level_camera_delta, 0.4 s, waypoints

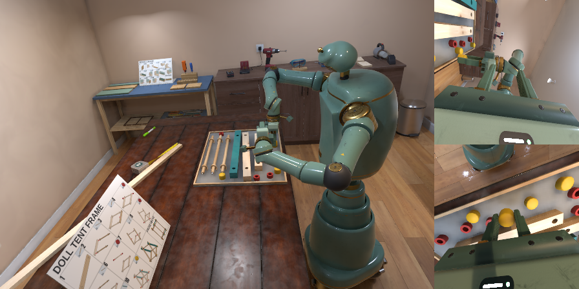R 211 743 1321, -1 99 -11, -21 -11 -97, 32. L 135 588 1177, 11 -1 99, -1 -100 -1, 46. Base. Camera 825, -6 48 88, 99 12 0

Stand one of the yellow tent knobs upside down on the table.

R479468491439557483490 L509567563499499500500 B500500500
